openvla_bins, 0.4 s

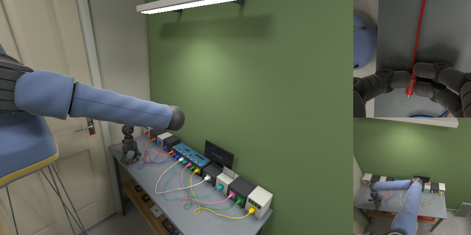R -323 320 1255, -2 91 41, 70 -28 65, 1, tips 0 -12 157, 15 11 159, -15 12 159. Base. Camera 814, 1 -91 -41

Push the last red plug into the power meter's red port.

128 123 126 128 128 128 0 128 129 127 128 127 128 128 128 128 128 128 128
